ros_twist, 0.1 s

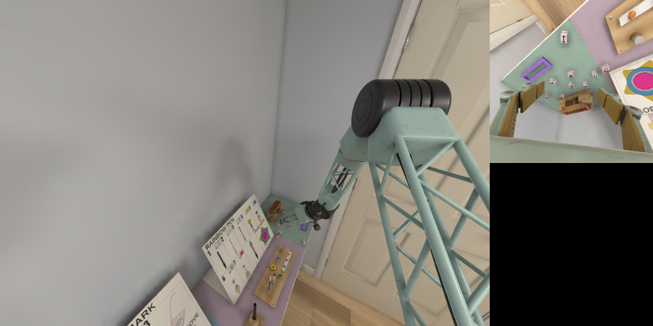R 834 412 100, 37 43 -82, -74 67 2, 138. Base. Camera 57 260 863, 75 49 -45, 54 -84 0

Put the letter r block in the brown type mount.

twist: {linear: {x: -0.002, y: 0.050, z: 0.000}, angular: {x: -0.18, y: 0.10, z: 0.30}}
gripper: {position: 0.102}
cmd_vel: {linear: {x: 0.000, y: 0.000}, angular: {z: 0.00}}
